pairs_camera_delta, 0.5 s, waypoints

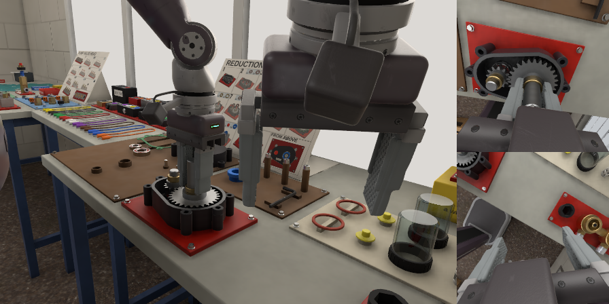R 71 32 273, 0 82 57, 99 6 -9, 94. L -58 52 553, -3 95 30, 70 24 -68, 32. Base. Camera 1168, 3 -95 -30

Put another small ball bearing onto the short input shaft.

R: position x=+1 y=+0 z=+0 | L: position x=+1 y=-1 z=-1 rotation rx=+0.0 ry=+0.0 rz=+0.1 grip=+10 | base forward=+0 left=+0 turn_left=+0.0
